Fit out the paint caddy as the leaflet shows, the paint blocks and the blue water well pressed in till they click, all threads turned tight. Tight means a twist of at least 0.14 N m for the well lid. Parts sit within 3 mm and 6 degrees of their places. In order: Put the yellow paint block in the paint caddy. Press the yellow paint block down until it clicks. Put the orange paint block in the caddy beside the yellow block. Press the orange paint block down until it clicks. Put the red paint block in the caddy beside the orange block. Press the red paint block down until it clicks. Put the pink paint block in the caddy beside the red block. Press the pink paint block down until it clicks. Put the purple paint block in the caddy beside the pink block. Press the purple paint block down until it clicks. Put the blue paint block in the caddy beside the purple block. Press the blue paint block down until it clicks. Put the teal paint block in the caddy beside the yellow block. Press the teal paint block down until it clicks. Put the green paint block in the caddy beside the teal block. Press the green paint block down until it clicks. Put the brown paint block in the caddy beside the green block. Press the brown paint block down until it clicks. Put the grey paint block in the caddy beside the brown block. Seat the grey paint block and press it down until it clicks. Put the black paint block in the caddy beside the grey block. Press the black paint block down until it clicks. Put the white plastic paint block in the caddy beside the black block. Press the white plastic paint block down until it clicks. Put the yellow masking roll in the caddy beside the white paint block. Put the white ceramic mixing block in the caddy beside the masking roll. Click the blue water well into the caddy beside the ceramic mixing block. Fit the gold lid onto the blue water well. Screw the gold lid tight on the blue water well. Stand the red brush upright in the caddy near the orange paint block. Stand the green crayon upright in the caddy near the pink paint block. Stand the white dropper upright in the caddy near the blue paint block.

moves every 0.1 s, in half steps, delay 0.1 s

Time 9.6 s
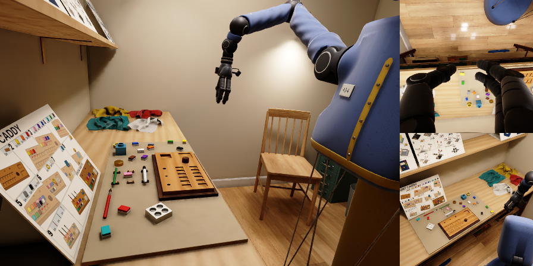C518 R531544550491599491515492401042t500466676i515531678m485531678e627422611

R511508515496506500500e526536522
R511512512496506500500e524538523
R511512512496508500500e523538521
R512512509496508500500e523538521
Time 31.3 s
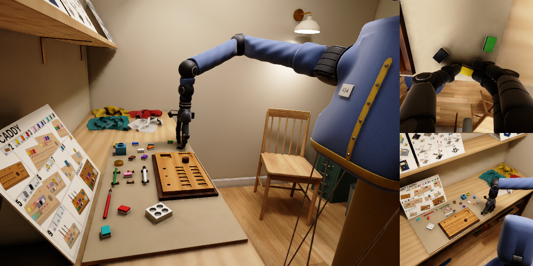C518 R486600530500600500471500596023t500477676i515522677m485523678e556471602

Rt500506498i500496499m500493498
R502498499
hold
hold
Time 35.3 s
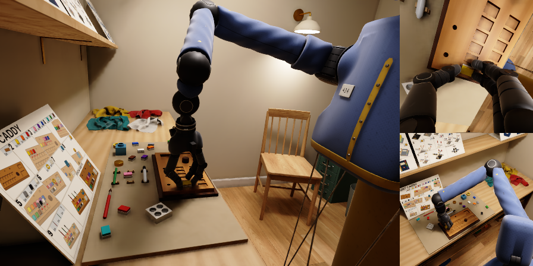C518 R497593421505599515582488555022t500477677i515520677m485523678e503456503

Rt500499500i500501500m500501500
Rt500498500i500503500m500502500
Rt500496500i500504500m500503500
hold
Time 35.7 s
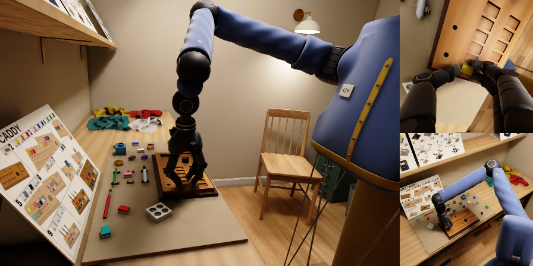C518 R496593421505599515582488555025t500475677i515522677m485525679e503456503

hold
hold
R502496499i500501500
R503488498
R507478501t500499500i500502501
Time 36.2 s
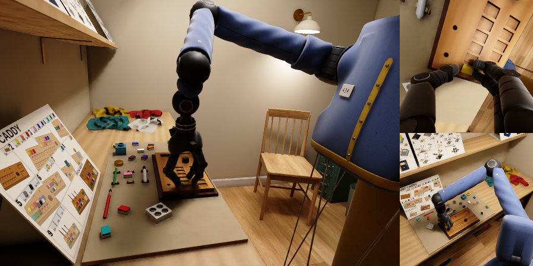C518 R496592421505599515582488555030t500473677i515524677m485527679e504455503

R517476506
R527484512i500502501
R531492515
R531500515i500501500m500500499
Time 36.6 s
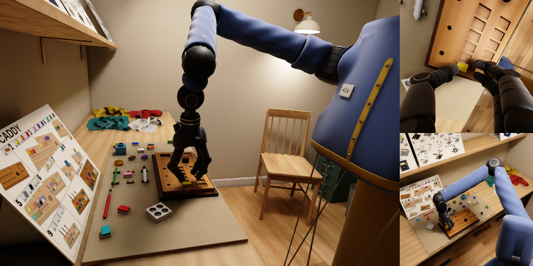C518 R500589423504599514582488555032t500472677i515526678m485527679e504454505

R521508509
R510516501
R501518497
R502522499
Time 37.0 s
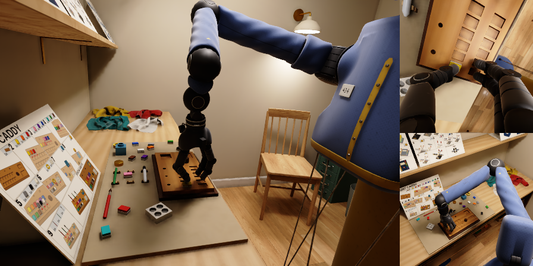C518 R503591424504599514582489556031t500473676i515527678m485527678e504455507

hold
Rt500496502
Rt500495503
hold
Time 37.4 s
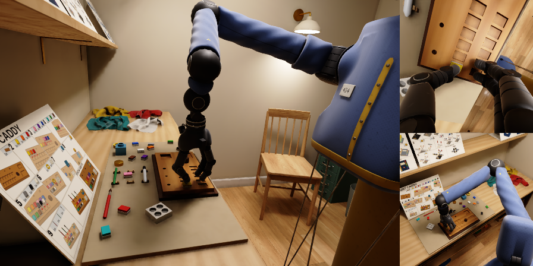C518 R503591424503599513583490555029t500475675i515527678m485527678e504455508

R505514502t500494503
R505504502t500493503e499500489
R505490502
R504476503503502498500t500493503
R498466505502506499500t500492502i500504500m500504501
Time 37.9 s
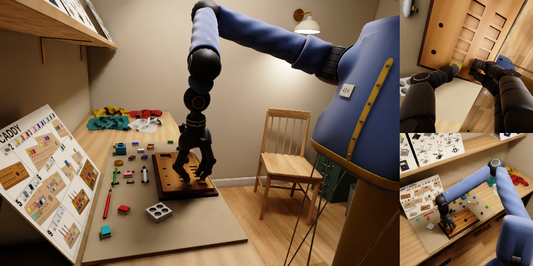C518 R503590425504599514583489555035t500470677i515527678m485527678e505453508

R483472528499526503500t500497499i500505500m500505500
R470484553497548504500
R461494570496560505500t500501499e514516591
R458496572497562506500t500501499i500501500e517516587
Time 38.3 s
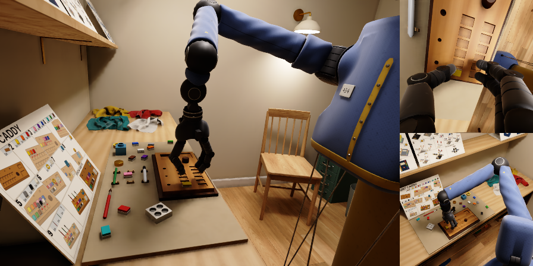C518 R500586430505599512592491539043t500465677i515531678m485531678e507453517

R457496570497564506500e519520588
R457498570497566506500e522522589
R456498573497566506500
R458496572495564507500
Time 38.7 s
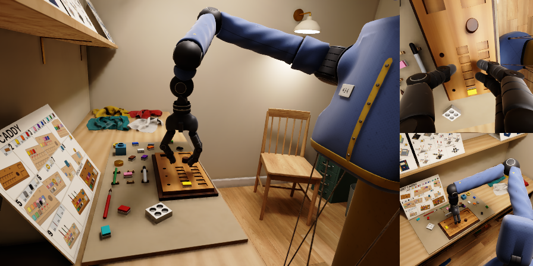C518 R490586446505600507600495493043t500466676i515532678m485532678e511456536

R459496571496564509500
R459498571498564508500e529520573
R458500572498564505500e529516564
R458498572497564504500
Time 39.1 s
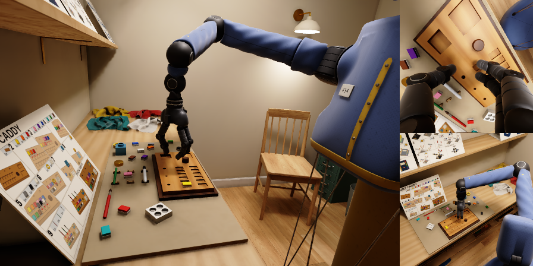C518 R481586461502600502585499448043t500466676i515532678m485532678e517460553

R458498572499564503500
R458496572501564502500
R458498569501564502500e521514537
R457498570501564502500
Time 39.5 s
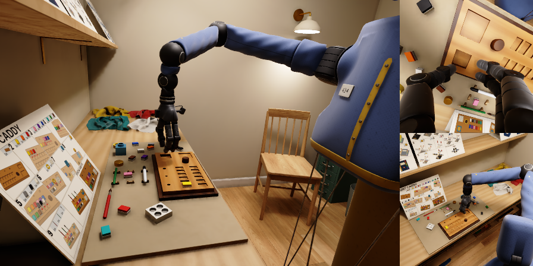C518 R471586477501600500551499414043t500466676i515532678m485532678e523464565

R457496570501564502500
R458496572500566500500
R458496572502566499500e513500520
R456498573503564501500e510486510
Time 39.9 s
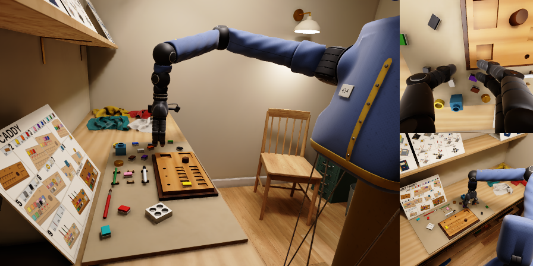C518 R462586492501600499506499400043t500466676i515532678m485532678e527467572

R457502567501562502500e508498509
R463512562501558502500e509516516
R477522540501536502500
R492526518501516502500
